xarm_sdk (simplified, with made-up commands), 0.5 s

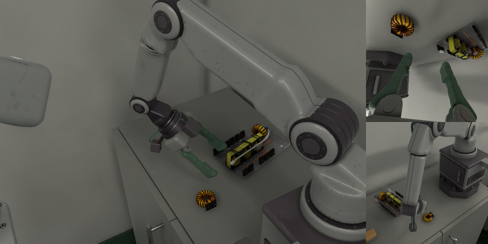R 316 42 96, -42 -55 -72, 64 -74 19, 64. Camera -257 387 721, 72 -34 -61, -47 -88 -6
arm.set_servo_cartesian([315.8, 41.9, 96.1, 164.8, 42.1, 30.5])
arm.set_gripper_position(545)

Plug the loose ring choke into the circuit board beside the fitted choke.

arm.set_servo_cartesian([298.3, 72.5, 79.7, 177.3, 42.4, 4.1])
